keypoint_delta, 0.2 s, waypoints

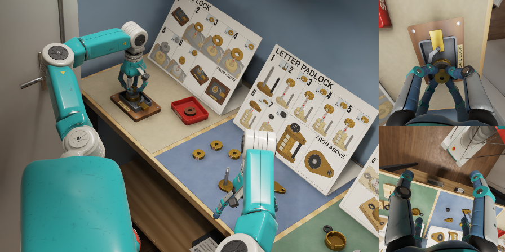R 217 1124 1022, 0 100 0, -21 0 98, 126, tips 0 -73 123, 72 0 123, 0 72 123, -72 0 123. L -99 1303 1720, 0 100 0, -25 0 -97, 22, tips 0 18 122, 18 0 122, 0 -17 122, -17 0 122. Base. Camera 2215, 5 65 76, 100 -7 0

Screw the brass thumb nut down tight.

R500501500 L500499501504501494496501504t500502500i503500500m500497500r498500500 B500500500
